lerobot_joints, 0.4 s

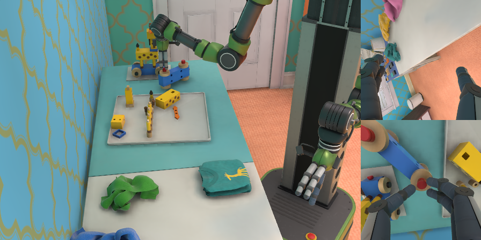R joints 80 12 98 -34 -90 -124, 110 -706 126, 1 1 -100, 79 62 2, 19, tips 0 -18 144, 12 18 145, -12 17 145. L joints 0 6 111 0 -109 0, 600 221 178, 75 0 -66, -66 0 -75, 126, tips 0 75 145, 12 -74 147, -12 -74 147. Torso joints 622. Base. Camera 1478 479 1029, -65 -52 -56, -61 79 -4
{"right_j1.pos": 79.7, "right_j2.pos": 12.3, "right_j3.pos": 98.3, "right_j4.pos": -33.6, "right_j5.pos": -90.0, "right_j6.pos": -124.2, "right_grip.pos": 15, "right_thumb_x.pos": 0.0, "right_thumb_y.pos": -18.0, "right_thumb_z.pos": 144.1, "right_index_x.pos": 11.5, "right_index_y.pos": 18.4, "right_index_z.pos": 145.4, "right_middle_x.pos": -11.5, "right_middle_y.pos": 17.1, "right_middle_z.pos": 145.5, "left_j1.pos": 0.1, "left_j2.pos": 6.0, "left_j3.pos": 111.5, "left_j4.pos": 0.0, "left_j5.pos": -109.0, "left_j6.pos": -0.2, "left_grip.pos": 100, "left_thumb_x.pos": 0.0, "left_thumb_y.pos": 75.2, "left_thumb_z.pos": 145.4, "left_index_x.pos": 11.5, "left_index_y.pos": -74.1, "left_index_z.pos": 146.5, "left_middle_x.pos": -11.5, "left_middle_y.pos": -74.1, "left_middle_z.pos": 146.5, "t1.pos": 622.0, "forward.pos": 0.0, "left.pos": 0.0, "turn_left.pos": 0.0}

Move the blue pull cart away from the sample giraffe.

{"right_j1.pos": 83.5, "right_j2.pos": 15.6, "right_j3.pos": 98.3, "right_j4.pos": -29.0, "right_j5.pos": -101.1, "right_j6.pos": -115.3, "right_grip.pos": 59, "right_thumb_x.pos": 0.0, "right_thumb_y.pos": -49.1, "right_thumb_z.pos": 144.9, "right_index_x.pos": 11.5, "right_index_y.pos": 48.4, "right_index_z.pos": 146.1, "right_middle_x.pos": -11.5, "right_middle_y.pos": 48.3, "right_middle_z.pos": 146.3, "left_j1.pos": 0.1, "left_j2.pos": 6.0, "left_j3.pos": 111.4, "left_j4.pos": 0.0, "left_j5.pos": -109.0, "left_j6.pos": -0.2, "left_grip.pos": 100, "left_thumb_x.pos": 0.0, "left_thumb_y.pos": 75.2, "left_thumb_z.pos": 145.4, "left_index_x.pos": 11.5, "left_index_y.pos": -74.1, "left_index_z.pos": 146.5, "left_middle_x.pos": -11.5, "left_middle_y.pos": -74.1, "left_middle_z.pos": 146.5, "t1.pos": 622.0, "forward.pos": -0.2, "left.pos": -0.1, "turn_left.pos": 0.0}
